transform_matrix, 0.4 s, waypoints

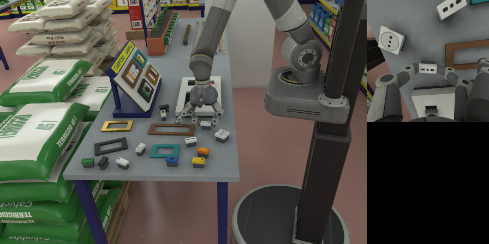R 402 127 40, -3 0 -100, 100 7 -3, 39, tips 0 -32 175, 30 118 162, 0 30 177, -30 118 162. Base. Camera 57 1186 773, 33 -77 -55, -94 -35 -7
matrix: -0.068 0.997 -0.035 0.402 0.998 0.068 -0.001 0.127 0.001 -0.035 -0.999 0.040; gripper: 0.039; thumb: 0.000 -0.032 0.175; index: 0.030 0.118 0.162; middle: 0.000 0.030 0.177; ring: -0.030 0.118 0.162
base: 0.000 0.000 0.000

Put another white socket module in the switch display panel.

matrix: -0.070 0.997 -0.040 0.425 0.998 0.070 -0.007 0.093 -0.004 -0.040 -0.999 0.100; gripper: 0.025; thumb: 0.000 -0.017 0.172; index: 0.030 0.106 0.171; middle: 0.000 0.008 0.170; ring: -0.030 0.106 0.171
